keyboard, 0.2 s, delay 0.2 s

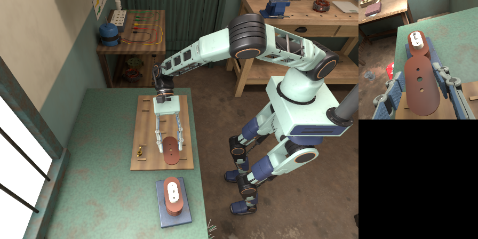R -9 674 446, 12 60 -79, -99 2 -14, 57. Base. Camera 814, 3 76 65, 100 -3 0

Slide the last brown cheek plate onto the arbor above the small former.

> d13 r4 s27 q1 x11
